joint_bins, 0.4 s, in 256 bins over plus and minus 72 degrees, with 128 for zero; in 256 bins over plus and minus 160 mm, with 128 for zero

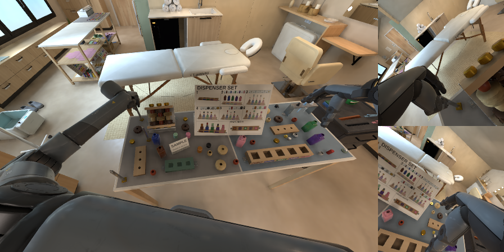R joints 8 61 14 124 61 -89 21, 520 -385 1192, 0 0 -100, 100 9 0, 96, tips 17 -13 122, 29 106 123, 6 107 125, -18 107 121. L joints 15 58 -21 97 37 -60 39, 617 420 988, 0 1 -100, -98 -20 -1, 10, tips 17 -30 123, 24 -58 125, 6 -57 125, -14 -58 121. Torso joints 776. Base. Camera 124 13 1523, 60 10 -79, 17 -99 0

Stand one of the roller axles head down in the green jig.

128 128 128 128 128 128 128 255 128 128 128 128 128 128 128 128 128 128 128 128 128 128 128 128 128 128 128 0 128 125 127 128 130 127 128 129 127 129 132 128 128 128 128 128
